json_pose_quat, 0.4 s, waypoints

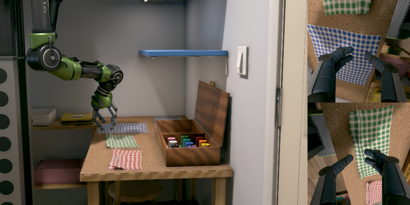R 293 7 64, 17 0 -99, 99 0 17, 26, tips 0 -22 145, 12 21 147, -12 21 146. L 292 198 63, 17 0 -99, -99 -1 -17, 26, tips 0 22 146, 12 -21 147, -12 -21 147. Base. Camera 370 -1701 410, 8 99 -14, 100 -8 -1
{"right": {"position": [0.293, 0.007, 0.064], "rotation": [0.059, 0.703, 0.706, 0.062], "gripper": 0.026, "thumb": [0.000, -0.022, 0.145], "index": [0.012, 0.021, 0.147], "middle": [-0.012, 0.021, 0.146]}, "left": {"position": [0.292, 0.198, 0.063], "rotation": [0.059, -0.707, 0.702, -0.062], "gripper": 0.026, "thumb": [0.000, 0.022, 0.146], "index": [0.012, -0.021, 0.147], "middle": [-0.012, -0.021, 0.147]}, "base": [0.000, 0.000, 0.000]}

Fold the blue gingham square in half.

{"right": {"position": [0.294, 0.006, 0.064], "gripper": 0.027, "thumb": [0.000, -0.023, 0.146], "middle": [-0.012, 0.022, 0.146]}, "left": {"position": [0.293, 0.197, 0.063], "gripper": 0.027, "thumb": [0.000, 0.023, 0.146]}, "base": [0.000, 0.018, 0.001]}
